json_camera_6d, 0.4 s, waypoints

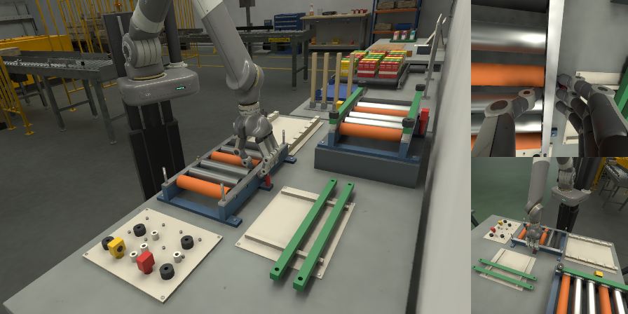R 70 28 967, 16 90 41, 84 9 -53, 26, tips 0 -27 175, 30 25 178, 0 23 177, -30 25 178. Base. Camera 538, -8 -89 -45
{"arm": {"position": [0.070, 0.028, 0.967], "rotation": [0.516, -0.427, 0.743, 0.842, 0.094, -0.531], "gripper": 0.026, "thumb": [0.000, -0.027, 0.175], "index": [0.030, 0.025, 0.178], "middle": [0.000, 0.023, 0.177], "ring": [-0.030, 0.025, 0.178]}, "base": [0.000, 0.000, 0.000]}

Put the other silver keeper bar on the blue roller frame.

{"arm": {"position": [0.066, 0.012, 0.957], "rotation": [0.515, -0.427, 0.744, 0.843, 0.093, -0.530], "gripper": 0.035, "thumb": [0.000, -0.029, 0.176], "index": [0.030, 0.025, 0.178], "middle": [0.000, 0.028, 0.178], "ring": [-0.030, 0.024, 0.178]}, "base": [0.000, 0.000, 0.000]}
